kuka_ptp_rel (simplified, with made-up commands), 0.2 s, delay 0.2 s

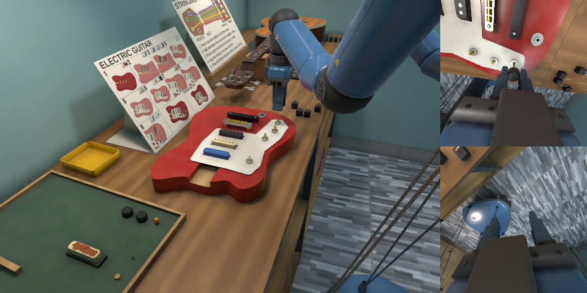R joints 32 -4 116 0 -112 -29, 356 -386 114, 1 0 -100, -5 -100 0, 60. L joints -34 24 80 0 -104 56, 493 -66 118, 0 1 -100, 37 -93 -1, 24. Torso joints 771. Base. Camera 8 630 529, 61 -57 -55, -70 -71 -4

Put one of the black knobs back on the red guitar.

L: PTP_REL {A1 -0.13, A2 -0.14, A3 -1.27, A4 0.01, A5 1.41, A6 0.13}
L: GRIP(0.0)
